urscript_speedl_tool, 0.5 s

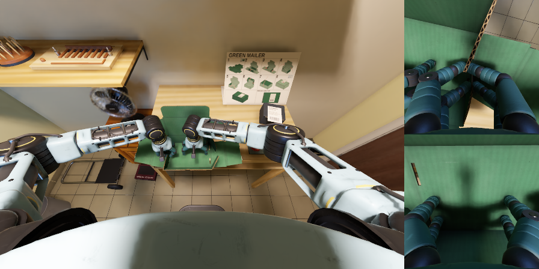R -36 647 308, 0 100 1, -100 0 -1, 99, tips 19 -58 131, 19 58 131, -19 58 131, -19 -58 131. L -174 617 281, 0 100 1, -98 1 -20, 0, tips 18 -2 126, 19 -15 130, -19 -7 128, -19 7 129. Base. Head 0 58. Camera 1522, 0 85 53, 100 0 0

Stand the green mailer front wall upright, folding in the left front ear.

speedl(in_tool([0.000, 0.000, 0.000, 0.00, 0.00, 0.00]), a=5) # right
rq_move(35) # right
set_thumb([0.000, -0.005, 0.000]) # right
set_index([0.000, 0.006, 0.000]) # right
set_middle([0.000, 0.007, 0.000]) # right
set_ring([0.000, -0.008, 0.000]) # right
speedl(in_tool([-0.008, -0.026, 0.048, 0.02, -0.23, 0.31]), a=5) # left
rq_move(255) # left
set_thumb([0.000, 0.017, 0.012]) # left
set_index([0.000, 0.000, 0.000]) # left
set_middle([0.000, 0.000, 0.000]) # left
set_ring([0.000, 0.000, 0.000]) # left
set_base([0.000, 0.000, 0.000])
set_head([0.00, 0.00])
